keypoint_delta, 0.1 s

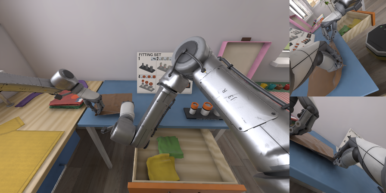R -97 455 436, 0 82 57, 1 -57 82, 0, tips 17 42 135, 26 54 136, 7 54 136, -11 47 60. L -279 456 439, 1 100 0, -100 1 0, 0, tips 18 -45 134, 26 -61 136, 7 -58 135, -11 -47 60. Base. Head 0 38. Camera 1255, 0 62 79, 100 0 0

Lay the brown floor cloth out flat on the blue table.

R506509489501503496501497504t502516494i498493498m500494497r500499500 L509508489491500500491501500t501489496i499507498m499505497r500500500 B500500500
